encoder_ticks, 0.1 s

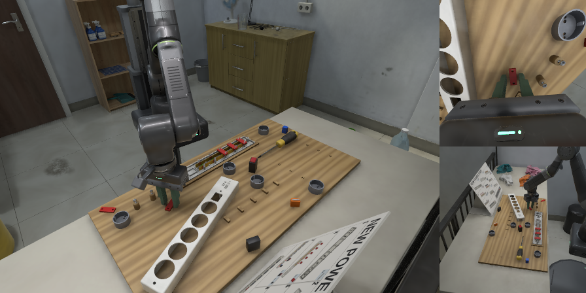R joints 15 45 90 0 45 34, 516 -187 33, 0 0 -100, -75 -66 0, 26. Torso joints 424. Base. Camera 1012 -306 556, -71 41 -58, 52 86 -3
2214,2555,3072,2047,2565,2437,26,424,0,0,2048

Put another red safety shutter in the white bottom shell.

2214,2561,3074,2047,2556,2438,26,424,0,0,2048
